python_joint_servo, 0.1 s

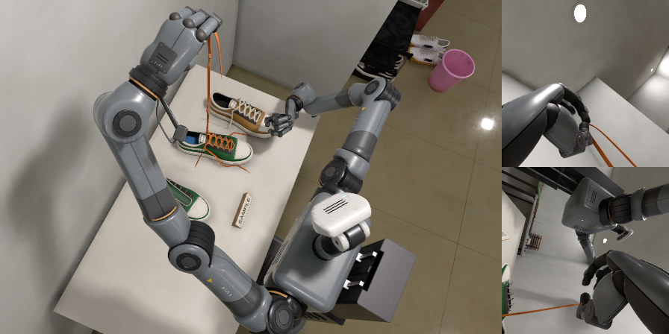R joints 38 107 -97 104 22 100 -33, 371 -339 224, 63 78 -7, -65 57 51, 4, tips 17 32 108, 25 60 109, 6 44 75, -13 40 67. L joints 119 24 -27 28 -34 60 124, 473 -116 905, 1 -95 -32, 18 32 -93, 0, tips 17 -40 108, 24 -51 110, 6 -45 64, -14 -43 56. Torso joints 658. Base. Camera 238 274 1452, 8 -35 -93, -86 -50 11
right.servo_j([0.662, 1.860, -1.696, 1.811, 0.378, 1.743, -0.568])
right.gripper.move(0.004)
right.move_thumb(0.017, 0.032, 0.108)
right.move_index(0.025, 0.060, 0.109)
right.move_middle(0.006, 0.044, 0.075)
right.move_ring(-0.013, 0.040, 0.067)
left.servo_j([2.077, 0.414, -0.476, 0.496, -0.600, 1.054, 2.172])
left.gripper.move(0.000)
left.move_thumb(0.017, -0.040, 0.108)
left.move_index(0.024, -0.051, 0.110)
left.move_middle(0.006, -0.045, 0.064)
left.move_ring(-0.014, -0.043, 0.056)
torso.move(0.658)
base.move(0.000, 0.000, 0.000)

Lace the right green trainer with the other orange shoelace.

right.servo_j([0.662, 1.860, -1.697, 1.810, 0.378, 1.744, -0.568])
right.move_index(0.025, 0.061, 0.109)
right.move_ring(-0.013, 0.041, 0.066)
left.servo_j([2.059, 0.386, -0.476, 0.455, -0.591, 1.042, 2.113])
left.move_thumb(0.018, -0.047, 0.105)
left.move_index(0.023, -0.043, 0.105)
left.move_middle(0.006, -0.045, 0.063)
left.move_ring(-0.013, -0.043, 0.056)
